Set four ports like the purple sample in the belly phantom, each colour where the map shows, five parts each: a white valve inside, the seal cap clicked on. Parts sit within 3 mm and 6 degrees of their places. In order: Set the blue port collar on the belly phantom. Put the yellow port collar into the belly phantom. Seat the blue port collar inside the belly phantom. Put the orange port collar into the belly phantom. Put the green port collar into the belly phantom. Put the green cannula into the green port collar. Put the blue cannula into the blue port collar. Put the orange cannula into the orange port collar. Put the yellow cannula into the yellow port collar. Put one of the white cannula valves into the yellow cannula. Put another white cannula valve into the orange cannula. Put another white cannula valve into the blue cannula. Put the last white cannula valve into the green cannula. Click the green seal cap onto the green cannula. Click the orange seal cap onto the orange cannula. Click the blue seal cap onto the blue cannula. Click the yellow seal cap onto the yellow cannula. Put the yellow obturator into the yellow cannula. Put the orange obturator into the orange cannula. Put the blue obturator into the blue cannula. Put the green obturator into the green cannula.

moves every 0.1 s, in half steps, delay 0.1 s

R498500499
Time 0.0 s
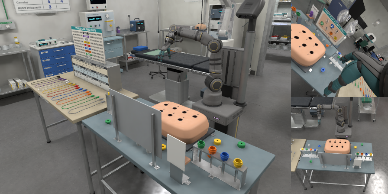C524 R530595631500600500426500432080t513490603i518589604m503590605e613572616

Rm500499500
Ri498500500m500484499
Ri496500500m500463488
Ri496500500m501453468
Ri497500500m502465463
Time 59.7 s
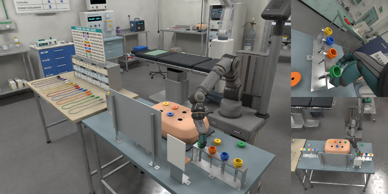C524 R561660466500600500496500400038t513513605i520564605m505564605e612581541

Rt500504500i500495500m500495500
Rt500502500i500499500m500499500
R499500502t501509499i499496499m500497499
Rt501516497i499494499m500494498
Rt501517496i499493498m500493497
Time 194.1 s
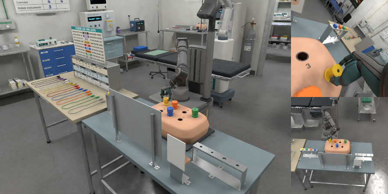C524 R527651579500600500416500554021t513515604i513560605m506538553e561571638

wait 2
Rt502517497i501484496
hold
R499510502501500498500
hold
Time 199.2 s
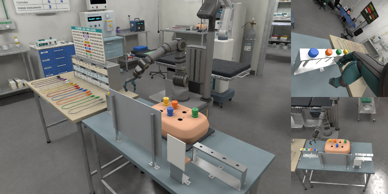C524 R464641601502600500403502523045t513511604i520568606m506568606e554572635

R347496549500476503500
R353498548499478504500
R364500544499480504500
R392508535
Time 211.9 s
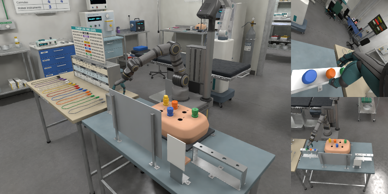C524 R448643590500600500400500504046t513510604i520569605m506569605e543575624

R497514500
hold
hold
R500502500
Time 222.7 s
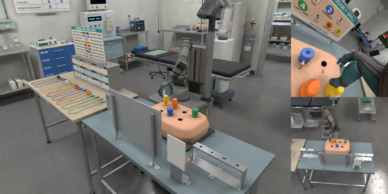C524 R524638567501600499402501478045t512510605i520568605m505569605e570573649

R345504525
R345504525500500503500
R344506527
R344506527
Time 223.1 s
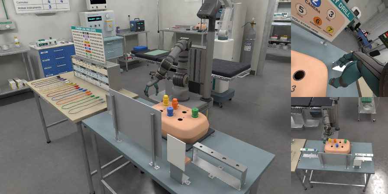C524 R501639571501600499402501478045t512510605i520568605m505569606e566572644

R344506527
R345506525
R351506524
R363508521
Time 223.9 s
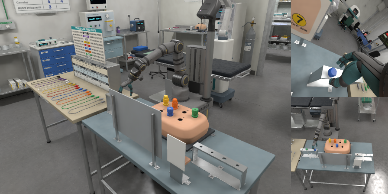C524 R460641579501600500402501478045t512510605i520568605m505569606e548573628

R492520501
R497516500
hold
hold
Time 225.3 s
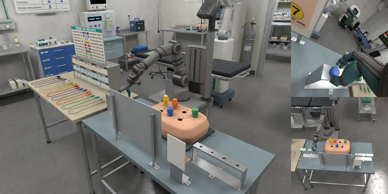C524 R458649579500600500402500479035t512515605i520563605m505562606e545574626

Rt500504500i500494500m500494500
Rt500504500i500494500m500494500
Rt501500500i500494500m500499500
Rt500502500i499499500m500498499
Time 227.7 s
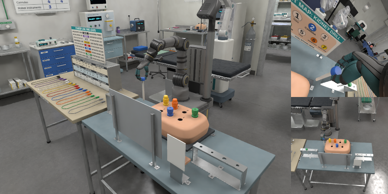C524 R493607562500600500410500456023t513520605i520555605m505555606e561571639

R640484434500470500500
R639486436500470497500
R635486438498472499500
R624490442500474497500
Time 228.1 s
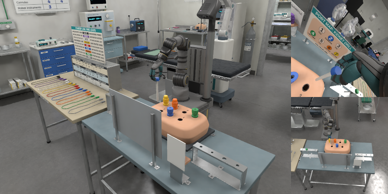C524 R514605551499600500419500442023t512520605i520555605m505555606e564572640

R599498453
R571508468501488498500
R540516482
R519520491
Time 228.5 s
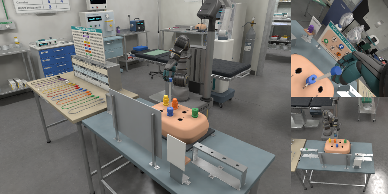C524 R531604543500600501425500433023t512520605i520555605m505555606e564571639

R505518496
R498514499
R497508500
hold
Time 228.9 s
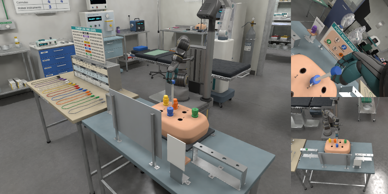C524 R534607542500600501426501432023t512520605i520555605m505555606e564571638

R497502500
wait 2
R496500499
R491502498
R487504498
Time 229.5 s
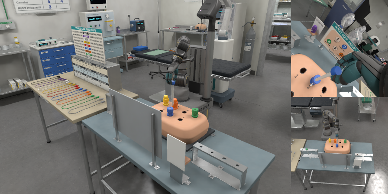C524 R534608542500600501426501432023t512520605i520555605m505555606e564571639

R484506498
R484506498t500517495
R484506498
R485508497
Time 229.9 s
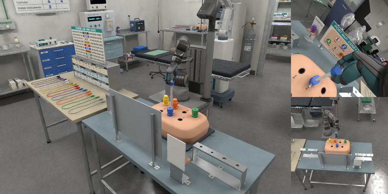C524 R532608542500600501426501432023t512520604i520555605m505555606e563571638

R487510498
R491512498
R493512500
R494514501
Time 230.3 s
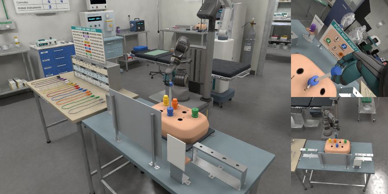C524 R530610541500600501426501432022t511520604i520555605m505555606e563571638

R497514500
R497514500
R498514499
R497512500
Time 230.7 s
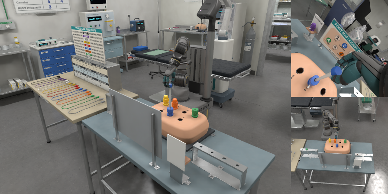C524 R530612541500600501426501432022t511520604i520555605m505555606e563571638

hold
R499504502
hold
hold
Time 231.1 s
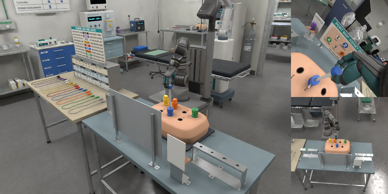C524 R530614542500600501426501432022t511520604i520555605m505555606e563571638

hold
R498512499
R500528500
R500554500499500502500
R502574501
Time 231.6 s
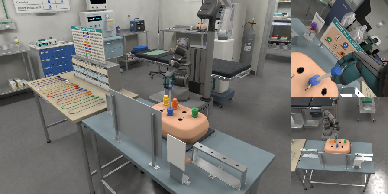C524 R530615541500600501426500432022t511520604i520555605m505555606e563571638

R502590501t502517496m500490496
R502598501
R499600502499500502500
R499600502
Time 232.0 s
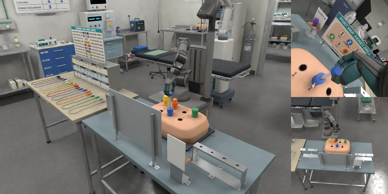C524 R530627541499600500426500433023t511520604i520555605m505555606e563571638

R499588502
R500576500
R500556500
R500538500
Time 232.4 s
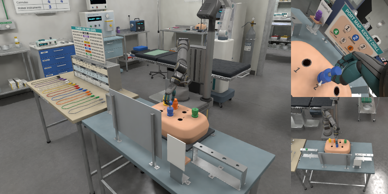C524 R531642542499600500426499433023t511520605i520555605m505555606e562571635

hold
hold
hold
hold
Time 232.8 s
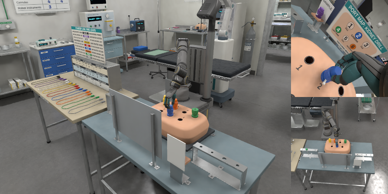C524 R531646542499600500426499432023t511520605i520555605m505555606e562571634

Rt502513497i499493498m500493497
Rt501504499i500498499m500498499
Rt500499500i500501500m500501500
R497496500t500499500i500501500m500501500
R497488500t500499500i500502500m500502500
R496478502t500498500i500503500m500502500
R488466506t500495500i500506500m500507500
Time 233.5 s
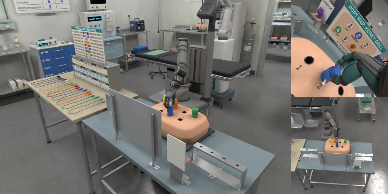C524 R531646542499600500426499433027t512517605i521557605m505558606e562571634

R473460517t501491500i500511500m500511500
R442466535500502500500t501494500
R410478555500506500500m500505499
R385490569500508500500i499502500
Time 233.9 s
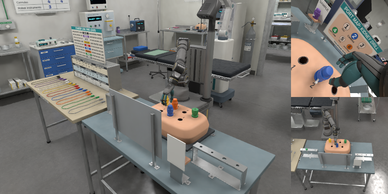C524 R526641545499600500426499433045t512510605i521568605m505568606e563571637

R372496577500510500500
R366498581500512500500
R365500582500512500500
R364500584500512500500
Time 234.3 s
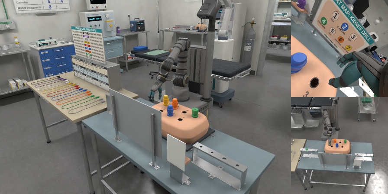C524 R507640556499600500423499437046t512510605i520569605m505568605e564572641

R366500585500512500500
R364500584502512501500
R364500584502512501500
R364500584502512501500
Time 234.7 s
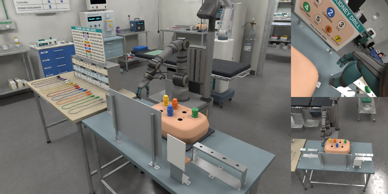C524 R487640569499600500419499442046t512510605i520569605m505568605e561571640

R364500584500512500500
R366500585500512500500
R364500584500512500500
R364502584500512500500
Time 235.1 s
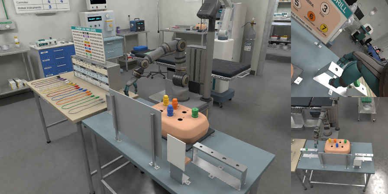C524 R467640582500600500415500447046t512510605i520569605m505568605e555571636

R365502582500512500500
R372502580500510500500
R381504574502508501500e422528455
R406510557
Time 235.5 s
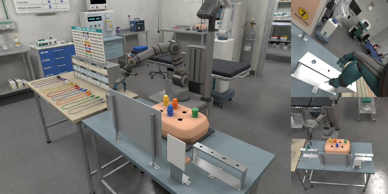C524 R447640595501600500412501452046t512510605i520569605m505568605e544574628

R432516542500504503500
R461522523
R481522513
R493520502
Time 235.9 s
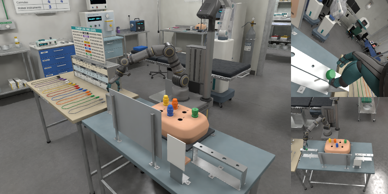C524 R437642602500600500411500454046t512510605i520569605m505568605e535577624

R497514500500500500500
R500510500
hold
hold
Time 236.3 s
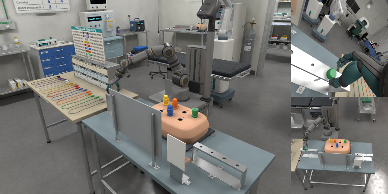C524 R436645602500600500411500454046t512510605i520569605m505568605e534578623

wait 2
R500512500t500505500i500495500m500495500
R502524501
R502532501t500505500i500495500m500495500
R502530501t500504500i500495500m500495500
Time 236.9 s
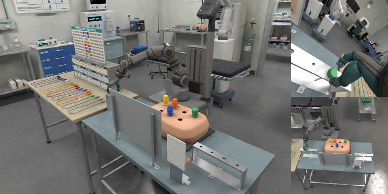C524 R437646602500600500411500454039t512513605i520565605m505565605e533578623

Rt500504500i500495500m500495500
Rt500504500i500495500m500495500
Rt500505500i500494500m500495500
Rt500505500i500494500m500495500
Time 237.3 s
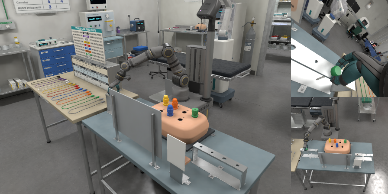C524 R437650602500600500411500454029t513517605i520559606m505559605e533578623

Rt500500499i500496500m500495500
Rt500506499i500497499m500498499
R500496500t501513497i499495498m500496498
R500488500t502519495i499493497m500494497
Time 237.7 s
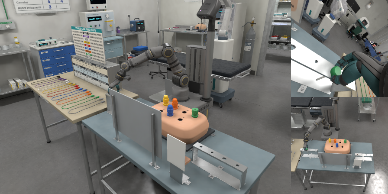C524 R437650602500600500411500454025t513518605i520556606m505556605e533578623

R500468500i499493498
R500448500i499491498m500493498
R500414500t501516496m500492497
R500388500
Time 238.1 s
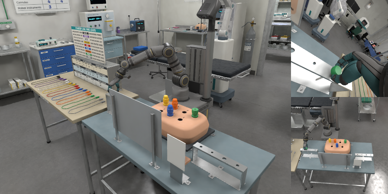C524 R437645602500600500411500454023t513521604i520556605m505556605e534578623

R499364502
R499356502
R499362502
R505376496
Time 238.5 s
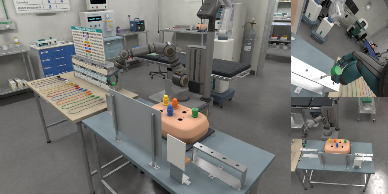C524 R437626602500600500411500454023t513520604i520556605m505556605e536577625

R531410485500498500500
R563442472500494500500
R596468457500490500500
R617480445500486500500
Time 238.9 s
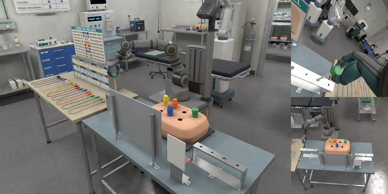C524 R442612600500600500412500452023t513520604i520556605m505556605e539575626

R629488439500480500500
R635490435501476498500
R636492436501474498500
R637492435500474497500
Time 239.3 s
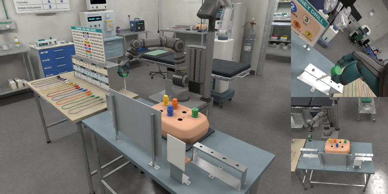C524 R461610590499600500417499444023t513520604i520556605m505556605e552572635

R636490436500474497500
R636490436500474497500
R636490436501474498500
R636492436500474500500
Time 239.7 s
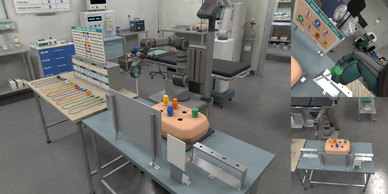C524 R482608580500600500426500433023t513520604i520556605m505556605e562572644

R636492436500474500500
R636492436500474500500e518510536
R636492436501474498500
R636490436500474497500
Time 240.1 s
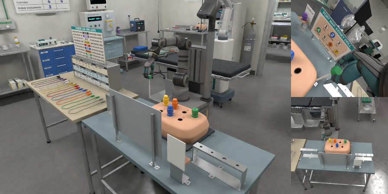C524 R503607570499600500435500424023t513520604i520556605m505556605e567573650

R636490436500474497500
R636490436500474497500
R636492436500474500500
R635492435500474500500
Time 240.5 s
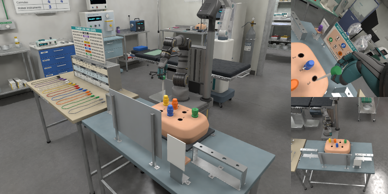C524 R524606559500600500446500416023t513520604i520556605m505556605e568574653

R635492435500474500500
R636490436498474499500
R636492436500474497500
R636492436500476497500
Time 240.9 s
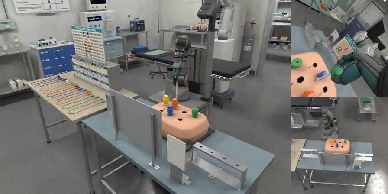C524 R544604549499600500458500409023t513520604i520556605m505556605e567573650

R628494440500480497500
R617496445498484499500
R591504457
R561512471498494499500
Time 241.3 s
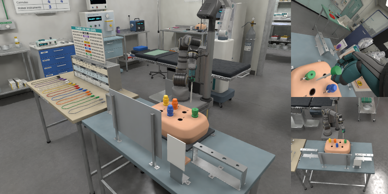C524 R564603540500600500468500405023t513520604i520556605m505556605e566572643

R532518484
R513520492
R502518497
R500512500
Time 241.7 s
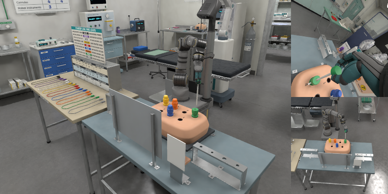C524 R570606537500600500469500405023t513520604i520556605m505556605e565572639

hold
R497504500t502516496
R497502500
hold
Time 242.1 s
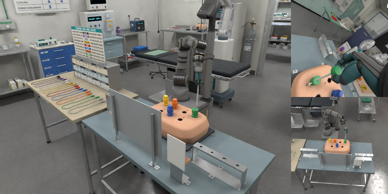C524 R570608537500600500469500405023t513520604i520556605m505556605e565572640

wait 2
R496500499
R492502497
R489504495
R486506492
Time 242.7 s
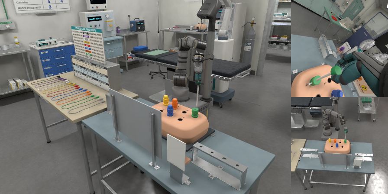C524 R570608536500600500469500405023t513520604i520556605m505556605e565572640

R486506492
R486508492
R489508495
R491510496
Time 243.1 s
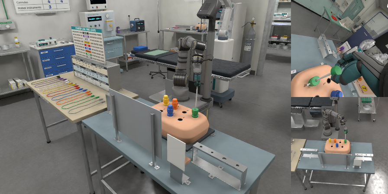C524 R568609535500600500470500405023t513520604i520556605m505556605e564572639

R492512497
R494514498
R496514499
R497514500
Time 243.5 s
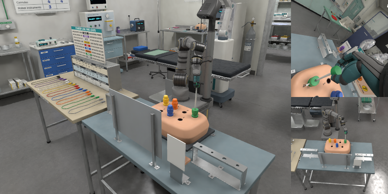C524 R567611535500600500470500405023t513520604i520556605m505556605e564572638

R497514500
R497514500
R497512500
hold
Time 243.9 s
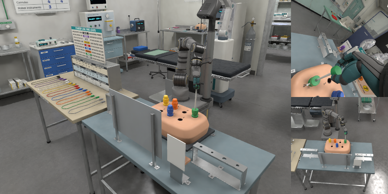C524 R567613535500600500469500405023t513520604i520556605m505556605e564572639

hold
hold
hold
R497512500
R499526502
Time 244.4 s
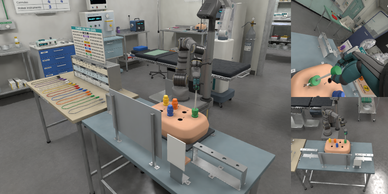C524 R567614535500600500469500405023t513520604i520556605m505556605e564572639

R499552502
R499574502
R499590502
R499598502497498500500
